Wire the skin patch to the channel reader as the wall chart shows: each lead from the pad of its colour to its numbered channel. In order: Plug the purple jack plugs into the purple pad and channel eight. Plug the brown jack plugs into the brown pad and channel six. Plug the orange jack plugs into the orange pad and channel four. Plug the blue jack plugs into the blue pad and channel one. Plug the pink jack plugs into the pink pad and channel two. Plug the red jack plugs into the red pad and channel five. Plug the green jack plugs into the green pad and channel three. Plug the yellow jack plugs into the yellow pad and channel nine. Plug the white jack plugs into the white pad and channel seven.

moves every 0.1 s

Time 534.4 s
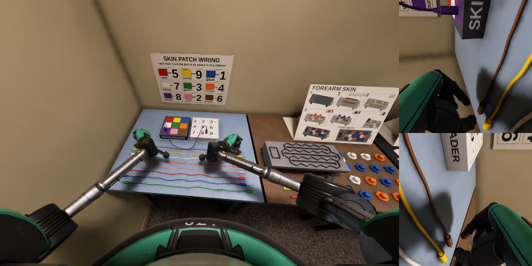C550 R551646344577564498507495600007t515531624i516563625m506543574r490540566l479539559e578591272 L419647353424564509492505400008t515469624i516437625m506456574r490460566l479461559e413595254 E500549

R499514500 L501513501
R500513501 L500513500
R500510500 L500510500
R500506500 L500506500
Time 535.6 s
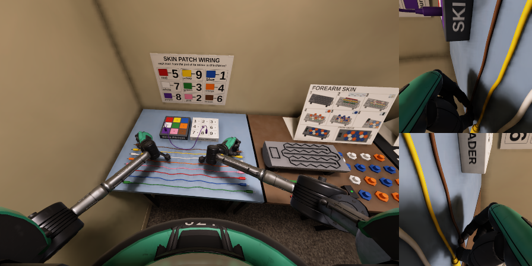C550 R550653344576565498508495600003t513534624i515561626m506543574r490540566l479539559e575592272 L419653354424564509492505400000t514463623i516441625m506456570r490460562l479460556e415596255 E500549

Rt502505500i501493500 Lm500500497r500500497l500500498
Rt502500500 Lt502492498i502511497m500500497r500500497l500500498
Rt502505498i501493497 Lm500500497l500499498
Rt502510496i502489495m500500497r500500497l500500498 Lt502491497m500500497r500499498l500499498
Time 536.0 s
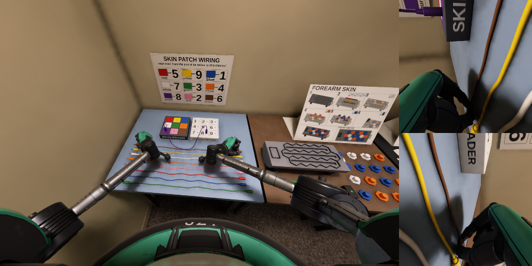C550 R550653344576565498507494600001t513535625i515559627m506543574r490540566l479539559e575592272 L419653354424564509492505400000t514463623i516441625m507456566r490460559l479460553e415596255 E500549

Rt503515495i503486494
Rt502513496m500500497r500500497l501500497 Lt501490497i501511496m500499497r499499498l500499499
Rm500500497r500500497 L500503499
Rm500500497l501501498
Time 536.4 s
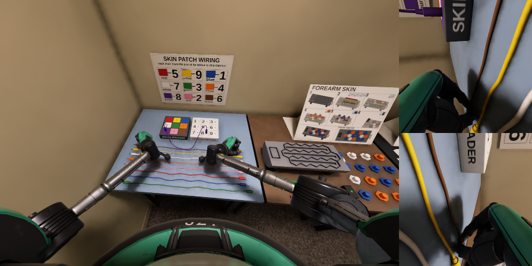C550 R550652344576564498508494600000t514538624i516559626m506544571r490540562l479539556e575592272 L419653354424564509492505400000t514463623i516441625m507455563r490459557l478459552e415596255 E500549

R500501499m500500497r500500497l500500498 L500500499r500498499
R498493501 L503492500
R496483504500501502500t502511496m500500497r500501497l500500498 L507482502500500498500e495496502
R495469508503503509500t502510497i501488496m500500497l500501498 L513468505502498491500t501494499i501507498l500500499
